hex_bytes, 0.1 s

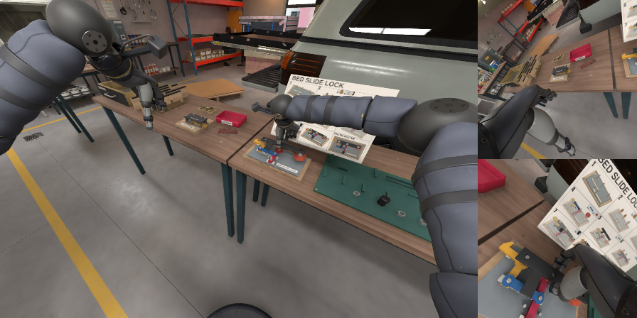R 181 395 556, 2 100 -4, 55 2 84, 25, tips 16 27 124, 24 66 125, 7 66 125, -10 43 56, -22 42 51. L -235 204 426, 0 100 0, 6 0 -100, 96, tips 15 12 123, 21 -106 124, 4 -106 125, -13 -107 122, -28 -104 102. Base. Camera 452, 0 66 75, 100 0 0

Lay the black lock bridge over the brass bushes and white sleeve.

800800800800800800E51800800800800800800800800800800800800800800800800800800800800800000800800800800800800800800800800800800800800800800800800
